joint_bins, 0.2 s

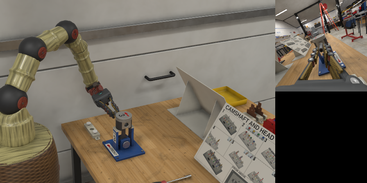R joints -34 41 34 82 -57 100 1, 513 52 151, 0 -100 -5, -94 2 -35, 18. Torso joints 260. Base. Camera -174 -1505 1092, 42 80 -44, 89 -45 2

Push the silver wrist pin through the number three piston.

129 133 128 126 124 135 129 17 128 128 128 128
